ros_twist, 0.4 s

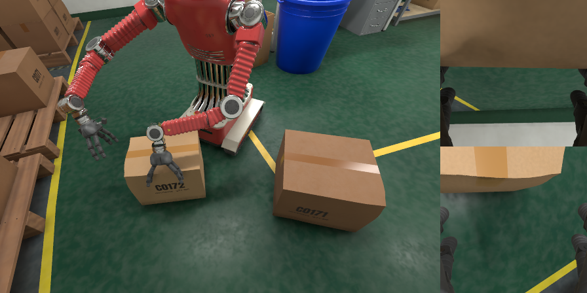R 733 -233 368, 11 43 -89, 79 51 34, 126, tips 18 -74 147, 18 74 147, -18 74 147, -18 -74 147. L 720 89 294, 42 26 -87, -55 84 -1, 126, tips 19 73 146, 18 -74 147, -18 -74 147, -18 74 147. Camera 1006 562 1092, -55 -33 -77, -47 88 -4

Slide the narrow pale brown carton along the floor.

right_twist: {linear: {x: 0.001, y: 0.000, z: -0.001}, angular: {x: 0.00, y: 0.00, z: 0.00}}
right_gripper: {position: 0.126}
right_thumb: {thumb_x: 0.000, thumb_y: 0.000, thumb_z: 0.000}
right_index: {index_x: 0.000, index_y: 0.000, index_z: 0.000}
right_middle: {middle_x: 0.000, middle_y: 0.000, middle_z: 0.000}
right_ring: {ring_x: 0.000, ring_y: 0.000, ring_z: 0.000}
left_twist: {linear: {x: 0.050, y: 0.035, z: 0.003}, angular: {x: -0.01, y: -0.02, z: 0.01}}
left_gripper: {position: 0.126}
left_thumb: {thumb_x: 0.000, thumb_y: 0.000, thumb_z: 0.000}
left_index: {index_x: 0.000, index_y: 0.000, index_z: 0.000}
left_middle: {middle_x: 0.000, middle_y: 0.000, middle_z: 0.000}
left_ring: {ring_x: 0.000, ring_y: 0.000, ring_z: 0.000}
